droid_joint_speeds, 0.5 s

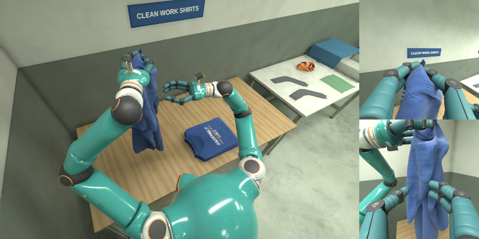R joints 90 54 -15 114 94 -49 108, 383 7 659, 28 96 3, 96 -28 1, 39, tips 0 -29 145, 12 27 147, -12 27 147. L joints 122 60 -29 101 -119 80 -43, 439 88 799, 90 -43 4, -43 -90 0, 3, tips 0 12 145, 12 -5 147, -12 -10 144. Torso joints 476. Base. Camera -76 219 1099, 56 -33 -76, -47 -88 4

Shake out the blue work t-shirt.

[0.01, -0.31, 0.07, -0.42, 0.49, -0.21, -0.68, 0.68, 0.000, 0.000, 0.000, 0.000, 0.000, 0.000, 0.000, 0.000, 0.000, 0.00, 0.00, 0.00, 0.00, 0.00, 0.00, 0.00, 1.00, 0.000, 0.000, 0.000, 0.000, 0.000, 0.000, 0.000, 0.000, 0.000, 0.000, 0.000, 0.000, 0.000]
